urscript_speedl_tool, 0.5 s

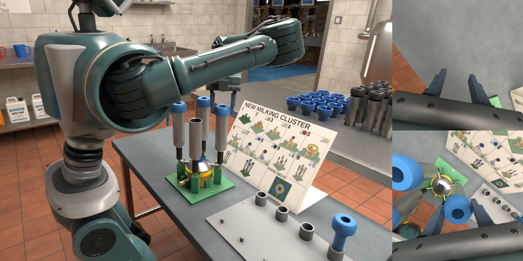R 91 299 858, 0 100 0, 99 0 -11, 54. L -158 466 1153, 0 100 0, 100 0 -9, 46. Base. Camera 601, 0 40 92, 100 -1 0

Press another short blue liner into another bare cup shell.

speedl(in_tool([-0.002, 0.000, -0.042, 0.00, 0.00, 0.00]), a=5) # right
rq_move(156) # right
speedl(in_tool([0.000, 0.000, 0.000, 0.00, 0.00, 0.00]), a=5) # left
rq_move(147) # left
set_base([0.000, 0.000, 0.000])
